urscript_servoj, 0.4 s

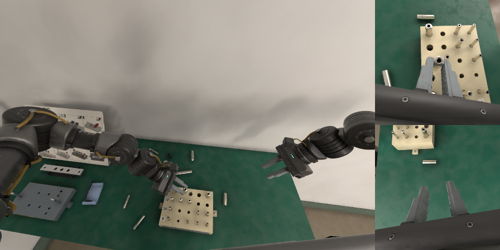R joints 91 80 -107 127 -52 15 -133, 350 -331 209, 0 57 -82, 100 0 0, 30. L joints 80 24 -118 117 -24 -4 52, 340 -5 125, -23 -65 -73, -90 43 -10, 15. Torso joints 850. Base. Camera 130 -7 726, 68 -5 -73, -8 -100 0
servoj([1.5829, 1.4015, -1.8710, 2.2216, -0.8996, 0.2582, -2.3231]) # right
rq_move(186) # right
servoj([1.3883, 0.4208, -2.0656, 2.0349, -0.4136, -0.0686, 0.9084]) # left
rq_move(221) # left
set_torso([0.850])
set_base([0.000, 0.000, 0.0000])

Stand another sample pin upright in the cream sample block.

servoj([1.5824, 1.4021, -1.8713, 2.2204, -0.8987, 0.2596, -2.3248]) # right
servoj([1.3225, 0.3520, -2.0497, 1.8928, -0.4126, 0.0143, 0.9776]) # left
rq_move(255) # left
set_base([0.000, 0.000, -0.0001])
